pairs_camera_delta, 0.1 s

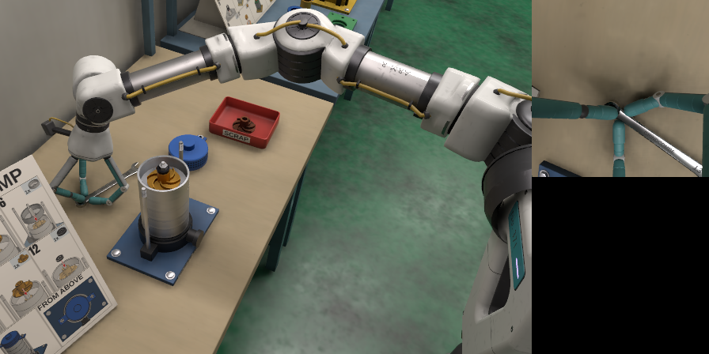R -377 65 1013, -27 80 54, 57 -32 76, 11, tips 0 -10 164, 12 5 167, -12 5 167. Base. Camera 1573, 12 -69 -71

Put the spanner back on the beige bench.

position x=+0 y=-1 z=-2 rotation rx=-3.6 ry=-2.0 rz=+2.0 grip=+5 thumb thumb_x=+0 thumb_y=-4 thumb_z=+0 index index_x=+3 index_y=+2 index_z=+0 middle middle_x=-3 middle_y=+2 middle_z=+0 | base forward=+0 left=+0 turn_left=+0.0
